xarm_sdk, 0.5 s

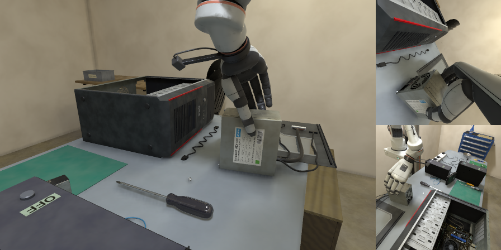R 513 449 132, 12 -36 -93, 95 30 1, 80, tips 24 15 177, 30 118 178, 6 116 178, -18 114 172, -39 114 155. Camera -50 318 314, 82 46 -33, 49 -87 -1
arm.set_servo_cartesian([513.0, 448.7, 132.3, 179.7, 22.1, 107.6])
arm.set_gripper_position(499)
arm.move_thumb(23.6, 15.4, 177.0)
arm.move_index(29.7, 117.5, 178.1)
arm.move_middle(5.8, 116.0, 178.2)
arm.move_ring(-17.7, 114.2, 172.3)
arm.move_little(-38.8, 114.0, 155.0)

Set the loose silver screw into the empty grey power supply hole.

arm.set_servo_cartesian([494.9, 432.6, 137.6, 179.6, 22.1, 123.2])
arm.set_gripper_position(406)
arm.move_thumb(21.7, 45.4, 172.0)
arm.move_index(29.8, 99.5, 176.6)
arm.move_middle(5.8, 107.3, 176.8)
arm.move_ring(-17.5, 111.6, 172.3)
arm.move_little(-38.7, 113.8, 155.0)
